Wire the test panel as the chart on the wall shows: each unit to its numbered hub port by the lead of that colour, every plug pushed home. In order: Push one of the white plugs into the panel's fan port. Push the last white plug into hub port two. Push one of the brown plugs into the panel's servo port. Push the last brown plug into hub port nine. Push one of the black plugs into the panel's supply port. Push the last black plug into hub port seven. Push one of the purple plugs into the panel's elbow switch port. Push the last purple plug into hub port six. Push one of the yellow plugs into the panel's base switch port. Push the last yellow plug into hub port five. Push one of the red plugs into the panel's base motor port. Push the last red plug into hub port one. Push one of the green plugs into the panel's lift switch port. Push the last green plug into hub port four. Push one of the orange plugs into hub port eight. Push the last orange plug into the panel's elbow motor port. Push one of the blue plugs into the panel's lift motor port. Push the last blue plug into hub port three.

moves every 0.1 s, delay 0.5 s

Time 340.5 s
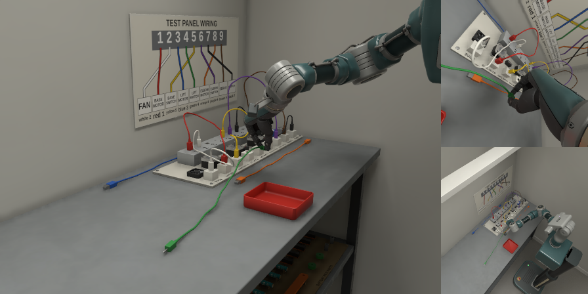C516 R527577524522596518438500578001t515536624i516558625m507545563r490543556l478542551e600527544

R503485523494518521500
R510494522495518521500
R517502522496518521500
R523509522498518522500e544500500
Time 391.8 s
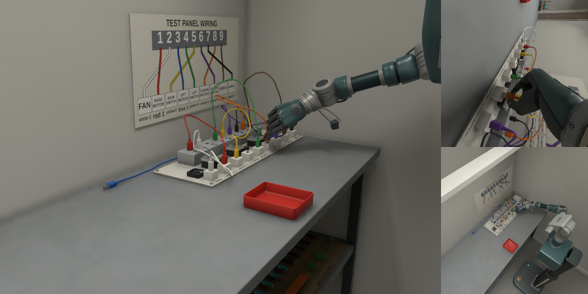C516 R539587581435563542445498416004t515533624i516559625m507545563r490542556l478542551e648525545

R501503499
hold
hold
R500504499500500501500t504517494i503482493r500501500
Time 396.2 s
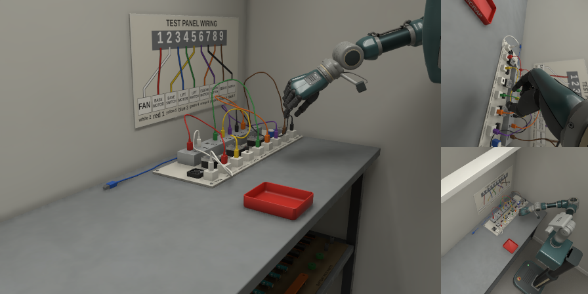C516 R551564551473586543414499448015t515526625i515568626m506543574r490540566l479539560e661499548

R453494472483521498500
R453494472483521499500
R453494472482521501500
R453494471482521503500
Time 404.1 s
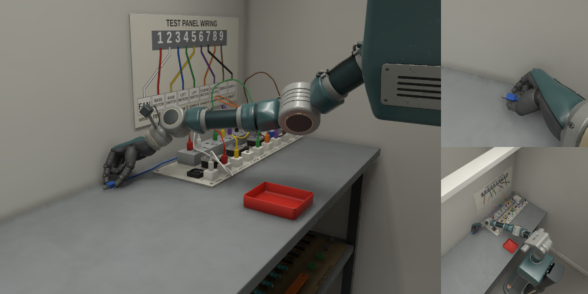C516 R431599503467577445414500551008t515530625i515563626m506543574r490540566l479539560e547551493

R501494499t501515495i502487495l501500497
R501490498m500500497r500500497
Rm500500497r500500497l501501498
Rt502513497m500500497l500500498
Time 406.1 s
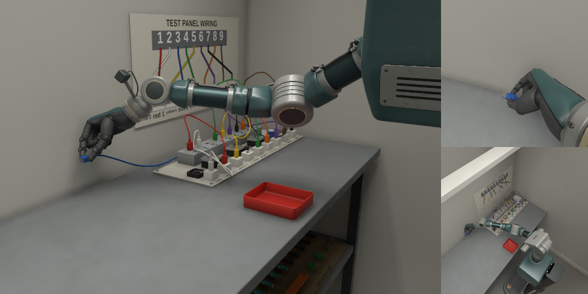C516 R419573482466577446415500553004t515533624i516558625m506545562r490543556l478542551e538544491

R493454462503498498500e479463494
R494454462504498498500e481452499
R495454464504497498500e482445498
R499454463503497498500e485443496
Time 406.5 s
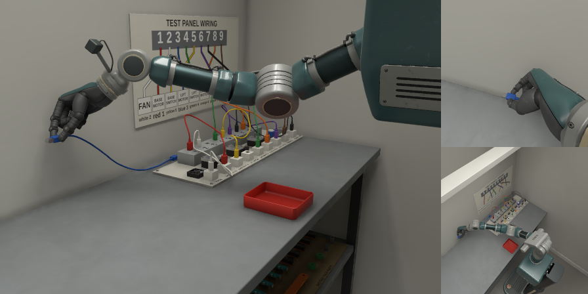C516 R411556465467578447415500553004t515533624i516558625m506545562r490543556l478542551e529536485

R503454463503496498500e489441494
R512456464503495498500e493451495
R521459465503494498500
R531464467502493499500
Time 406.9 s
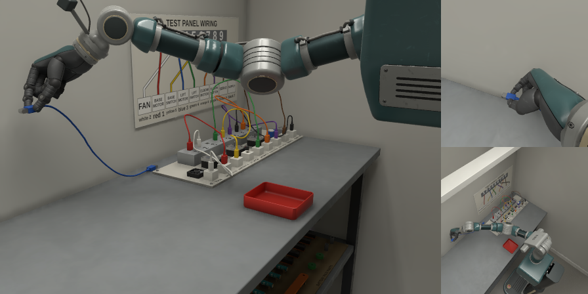C516 R408536449471582450414500551004t515533624i516558625m506545562r490543556l478542551e520517483

R537468470501492500500
R543472474501491499500e508487513
R547476478502490499500
R551484486504485498500
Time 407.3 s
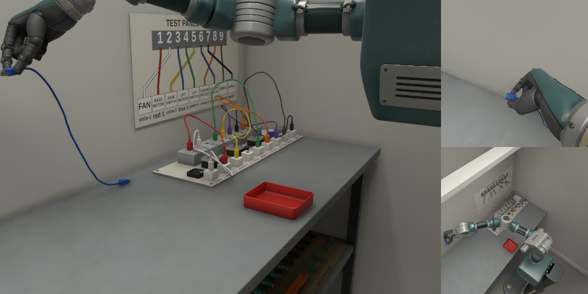C516 R411517433476585452411500545004t515533624i516558625m506545562r490543556l478542551e518496482

R552493496506480498500
R546506510508478498500
R540516520510476498500
R535522526511475499500
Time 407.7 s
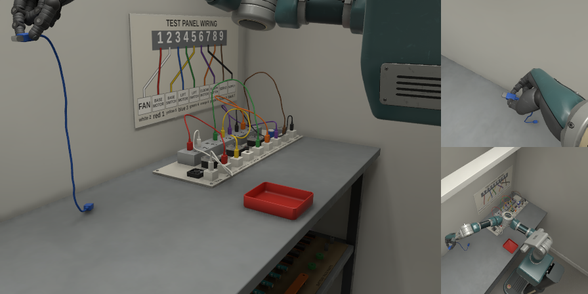C516 R428504421483586452406500534004t515533624i516558625m506545562r490543556l478542551e521491488

R532524529511475501500e524515528
R531525530511476502500
R532526530511476503500
R533527531512477503500
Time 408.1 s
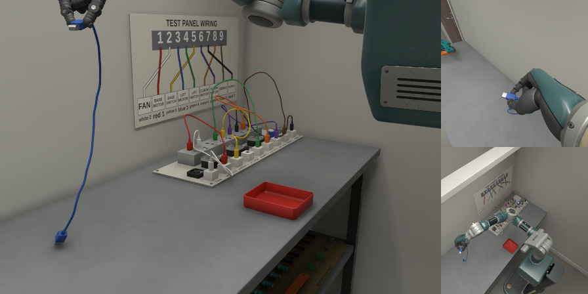C516 R449503422497591459400499506004t515533624i516558625m506545562r490543556l478542551e528493499

R533526533512479504500
R534525536511481506500
R534524537510484507500
R533523539510487507500
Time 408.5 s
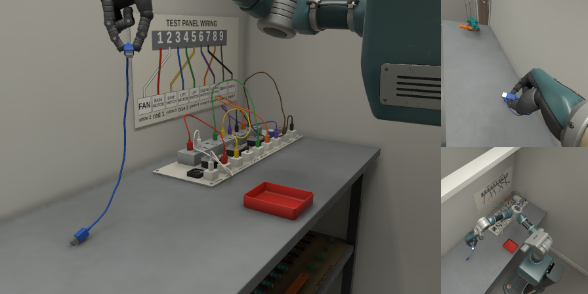C516 R464514436507597476405499470004t515533624i516558625m506545562r490543556l478542551e539500511

R533523539510489507500
R532523540510491508500e556508517
R532522541510492509500
R533522541509492509500
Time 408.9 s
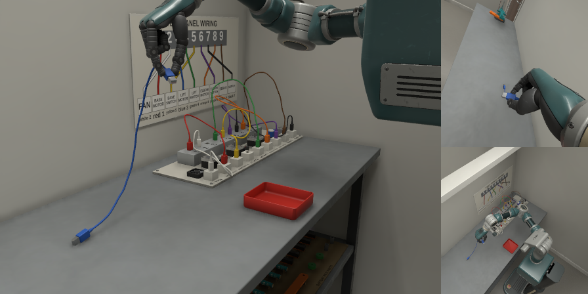C516 R478526452503600495418499443004t515533624i516558625m506545562r490543556l478542551e556508521

R533522540509492509500
R532523541509492509500
R532523541508493509500
R531522542508493509500
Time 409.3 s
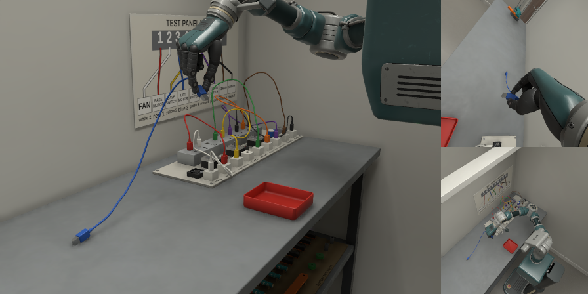C516 R492536471490599509428499430004t515533624i516558625m506545562r490543556l478542551e581512529

R530522543508494510500
R528523544508495511500
R527523545508496511500t503513496i502488496
R524522547508498511500
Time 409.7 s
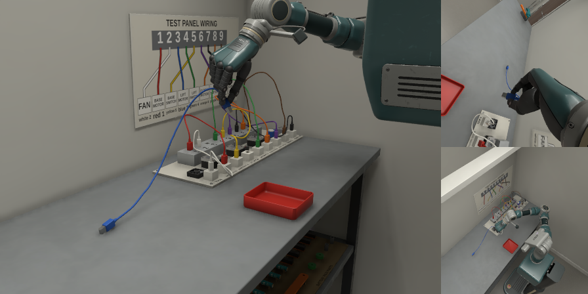C516 R506546490474594520437499422004t515533624i516558625m506545562r490543556l478542551e610512529

R522522548508499511500
R520522547509499511500
R518523546509499511500
R513526545508500510500
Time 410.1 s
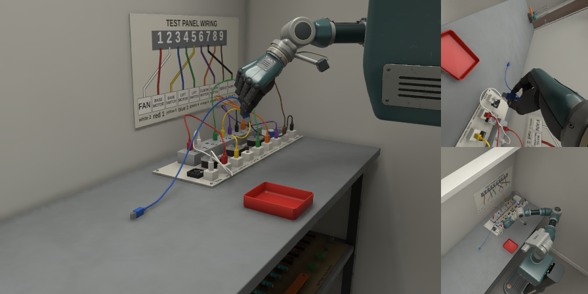C516 R518555510458586528444499417004t515533624i516558625m506545562r490543556l478542551e632503522

R505529544507500509500
R492530534504500506500
R482528521
R483523510
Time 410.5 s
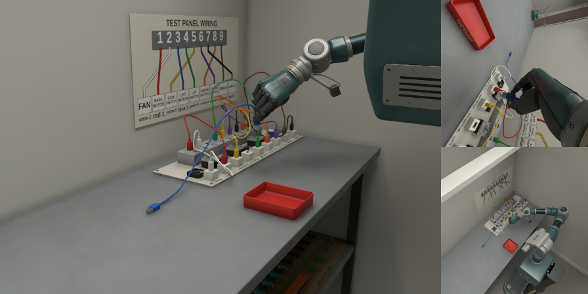C516 R527565532444574536445500416004t516533624i516559625m506545562r490543556l478542551e639498519

R490517503501500500500
R496509500
hold
hold
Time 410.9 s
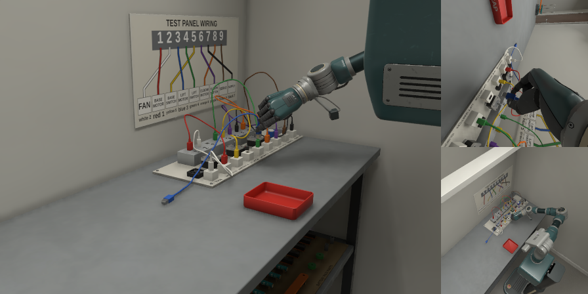C516 R526578550436565542445499417004t516533624i516559625m506545562r490543556l478542551e632506522

Rt500513496
hold
R499500499500499501500
R499502500499499502500
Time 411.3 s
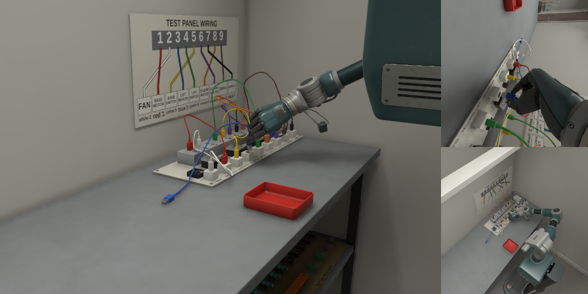C516 R522584552436565542445500417004t516533624i516559625m506545562r490543556l478542551e629510523

R498503500498500503500
R498503499497500502500
R499501499
R499500499500500501500
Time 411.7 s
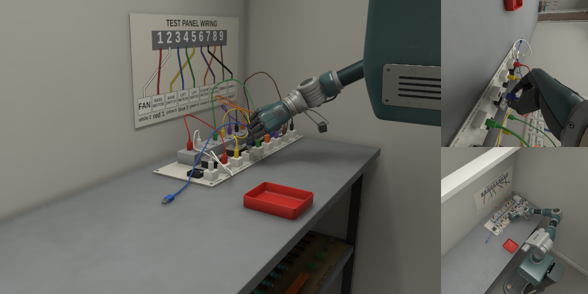C516 R522584552436564542445499416004t515533624i516559625m506545562r490543556l478542551e628511523

R500499499
hold
hold
R501500501499500499500e500505499
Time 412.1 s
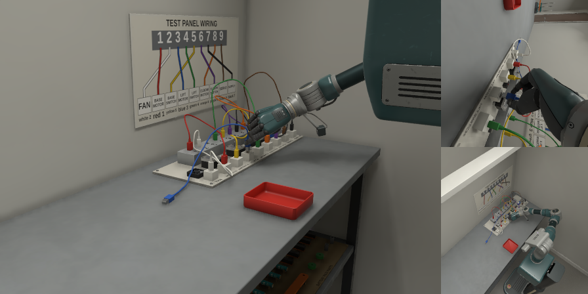C516 R521586552434564539446495416004t515533624i516559625m506545562r490543556l478542551e627513523

R502500503498500499500e500505499
Re500504499
hold
hold
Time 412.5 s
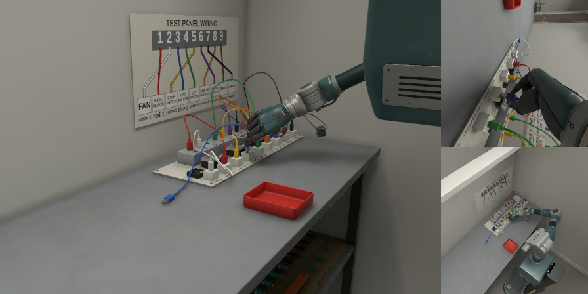C516 R521586552433563539446495416004t515533624i516559625m506545562r490543556l478542551e627513523

R500499499
hold
hold
R500501498501500500500
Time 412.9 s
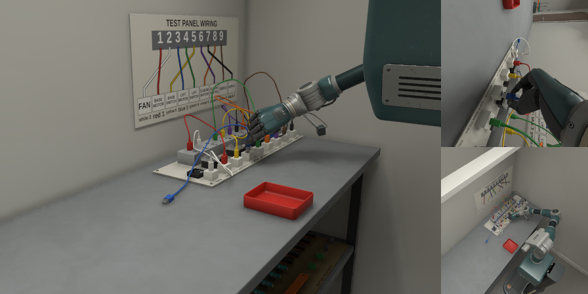C516 R522586554434565538445494416004t515533624i516559625m506545562r490543556l478542551e627514523

R500504498
R500505498501500500500
R501506499
hold
Rt504512497
hold
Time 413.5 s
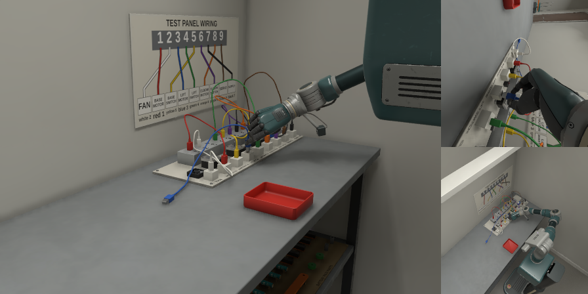C516 R522587553434564539446494416004t515533624i516559625m506545562r490543556l478542551e627515523

hold
hold
R501502500t505511497e500506499
R501500500e501504499
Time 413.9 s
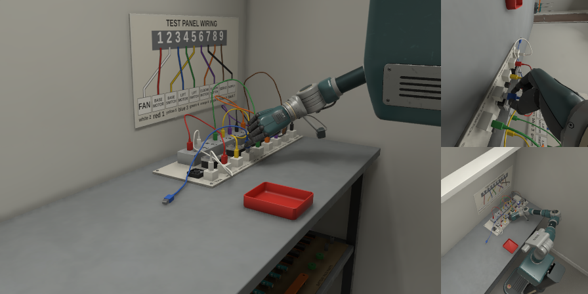C516 R522587553434564539446495416003t513534623i516560626m506545562r490543556l478542551e627515523

R501499499e503502498
R500498499e501502499
R499498498e501502499
Re501502499
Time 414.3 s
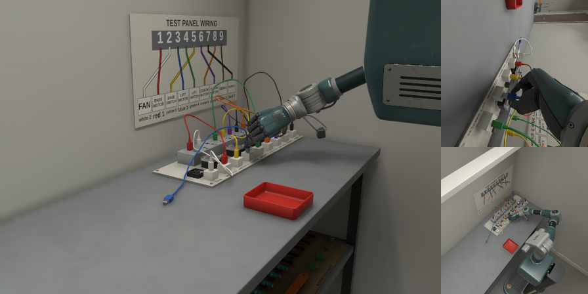C516 R522587553434564539446495416003t513534624i516560626m506545562r490543556l478542551e627516522

R500499497
hold
hold
hold
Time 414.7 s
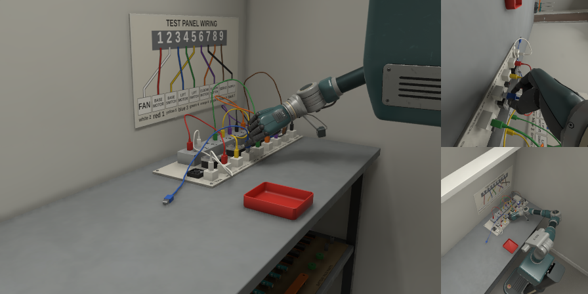C516 R522587553434564539445495416004t515534624i516560626m506545562r490543556l478542551e628516522

R500499499502500499500
R499499498503500498500
R499502498
R500506498e499509498
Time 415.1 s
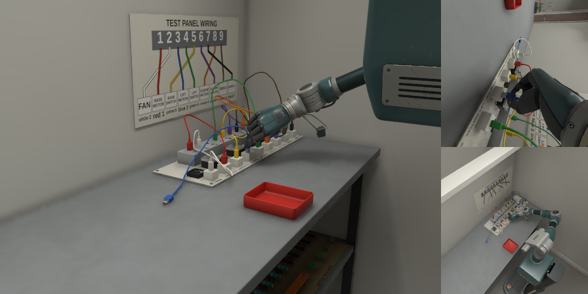C516 R521587553434564539446495416004t516534624i516559626m506545562r490543556l478542551e628517522

Re500508498
R501504498
hold
hold
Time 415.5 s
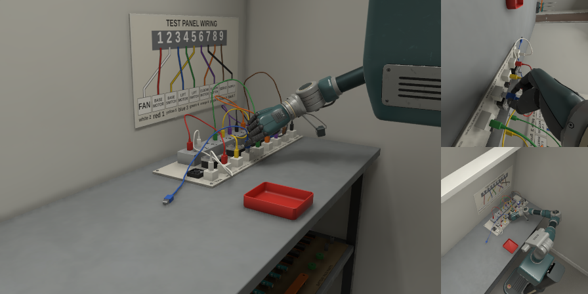C516 R521587553435564541445498416004t516534624i516559626m506545562r490543556l478542551e628516522

hold
R500503499
hold
R500503499e500507498
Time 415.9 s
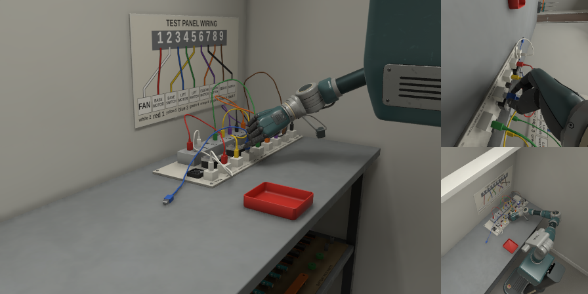C516 R521588553435564541445498416004t515534624i516559626m506545562r490543556l478542551e628518522

R500503498e501508497
hold
R500503499
hold
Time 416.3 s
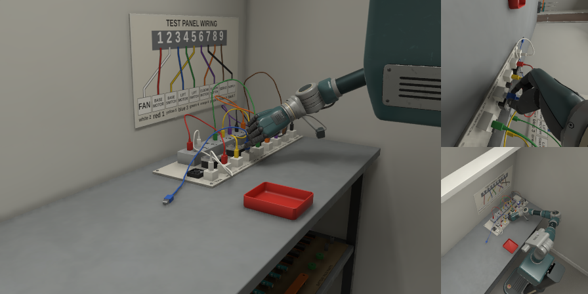C516 R521588553435564541445498416004t515534624i516559626m506545562r490543556l478542551e628518522

hold
hold
R500503499
R500504499
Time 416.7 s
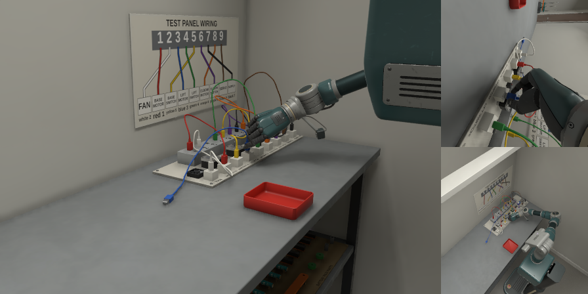C516 R521589553435564541445498416004t515534624i516559626m506545562r490543556l478542551e628520521

Re500508498
hold
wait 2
R499505499499501500500t504517494i503481493m500500501
R500507499498502501500t505519493i504479492
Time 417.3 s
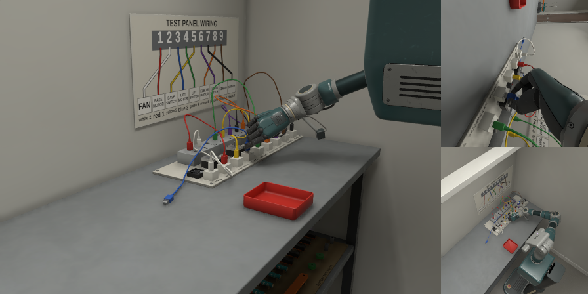C516 R521589553435564541446498416004t515534624i516559626m506545562r490543556l478542551e629521521

R500508499497503501500t505520493
R500508500497504501500i504478492
R500507500498503501500i502478491
R501508500t505518493
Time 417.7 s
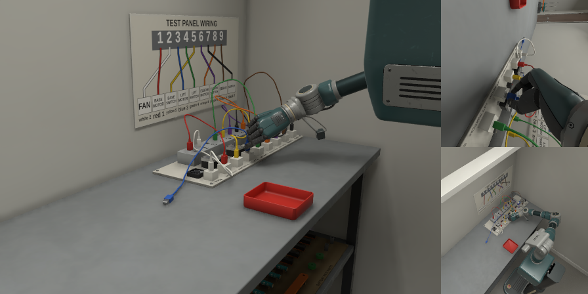C516 R521589553435564541445498416004t515534624i516559626m506545562r490543556l478542551e629522520

R500508500
hold
hold
hold
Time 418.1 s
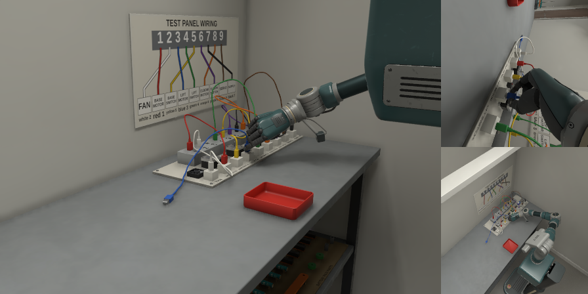C516 R521590553435564541442493419002t514535624i519560626m506545563r490543556l478542551e629523520

R499502500t504510497i502489496
R499499500t500501500i500500501
R499497500t500499500i500501500
R499496500t500498500i500501500e501503498
Rt500498500i500501499
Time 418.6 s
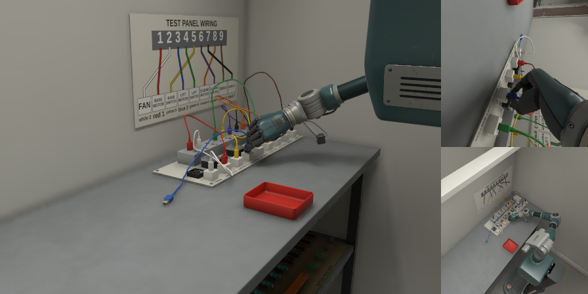C516 R521591553435564541442493419003t514534623i516559626m506545563r490543556l478542551e629523520

Rt499497500i499502499
Rt500494500i499507499m500498503r500500503l500498503
R501499498t501496500i499506499m500499503r500499504l500499503
Ri500503500m500499507r500498507l501498506
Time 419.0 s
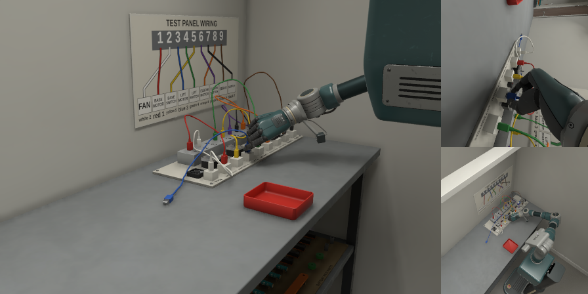C516 R521590553435564541442493419006t514533624i516562626m506545563r490543556l478542551e629523520

R501498497t501498500i500502500l500500504
R507492494r500500504l500500503
R513484489501501499500t500498501m500500502r500500502l500500502e515483498
R514473481500503496500m500500502r500500502e519469498
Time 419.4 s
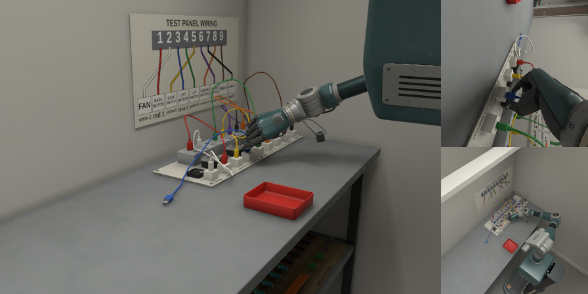C516 R521590553435564541441493419013t514528624i515567625m506544565r490542558l478541553e630523519

R510467474498505494500i500499500m500500502e514456501
R499469476497506494500m500500502l500500501
R490476480496507494500m500500502r500499501
R486479483495507494500m500500502
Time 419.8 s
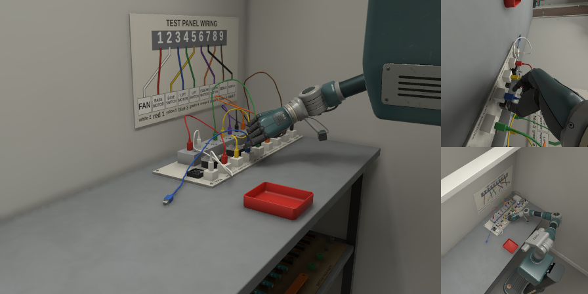C516 R524586551436564542441494420015t515526624i515569625m506544570r490541564l478540557e633519519

R486479483494507494500l501499501
R485479482494508493500
R481477480493509493500
R478475480493511492500
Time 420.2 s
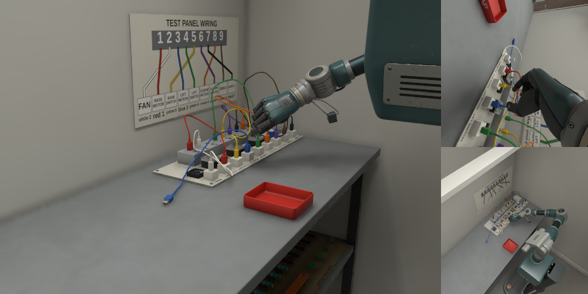C516 R525574542446572544434496425016t515525625i515569625m507543573r490541565l478540559e636504520

R477474479492512492500
R472472474489514491500
R465470468485517489500
R461479465483520489500
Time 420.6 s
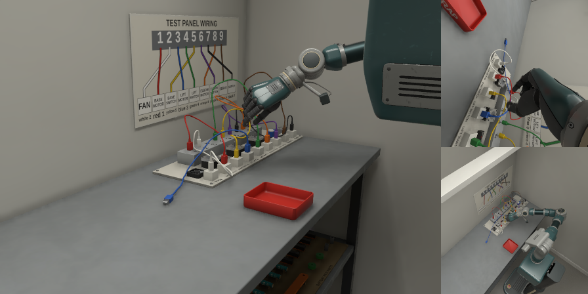C516 R519565534459580543425497434016t515525625i515568625m507543574r490540566l479539560e634508521

R462495465482520490500
R464513466481520492500
R466527467481520495500
R467537467481520497500
